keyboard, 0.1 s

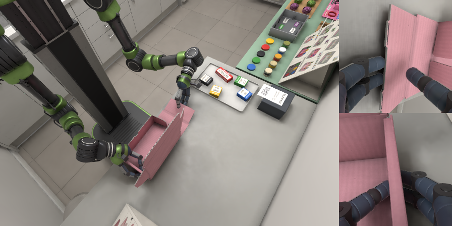R -206 821 187, 56 68 -47, -60 -5 -80, 3, tips 0 -11 143, 12 9 147, -12 9 145. L -16 803 508, -20 78 -59, -44 -61 -66, 25, tips 0 22 145, 12 -21 147, -12 -21 147. Base. Camera 844, -8 87 49, 100 9 0

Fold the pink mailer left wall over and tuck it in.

R> x3 L> a3 r10 s5 x1
